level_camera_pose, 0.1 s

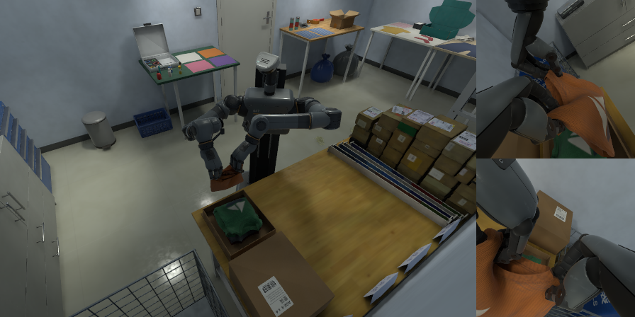R -95 790 747, 3 100 6, 37 5 -93, 2, tips 14 30 123, 24 48 124, 6 48 125, -13 47 121. L 2 790 800, 0 100 0, 74 0 68, 1, tips 19 -42 123, 25 -64 124, 6 -56 126, -13 -54 121. Base. Camera 1103, 0 68 73, 100 0 0
R476697437503600506537505407002t500500500i500500500m500500500r500500500 L501697450500600500574500568001t500500500i500500500m500500500r500500500 B500500500

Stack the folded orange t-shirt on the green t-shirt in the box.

R477698435503600506538505408000t506530489i499483493m500491495 L501699449500600500573500569000t502475487i499513496m500513494r500501500
